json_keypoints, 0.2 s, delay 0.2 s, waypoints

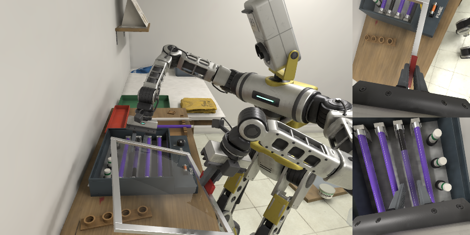R 532 -236 51, 31 14 -94, 82 -53 20, 29. L 523 132 138, 20 -37 -91, -87 36 -34, 12. Base. Camera 925 504 569, -56 -72 -42, -80 60 3
{"right": {"points": [494.3, -252.4, 163.7, 512.0, -222.9, 46.2, 552.1, -248.8, 55.8]}, "left": {"points": [498.8, 176.2, 246.8, 509.6, 137.9, 132.5, 537.0, 126.4, 143.3]}, "base": [0.0, 0.0, 0.000]}

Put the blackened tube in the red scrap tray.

{"right": {"points": [501.6, -249.7, 141.7, 519.2, -219.3, 24.3, 559.3, -245.3, 33.7]}, "left": {"points": [495.1, 176.9, 248.7, 514.7, 135.5, 137.3, 531.9, 128.4, 144.7]}, "base": [-0.3, 0.0, 0.000]}
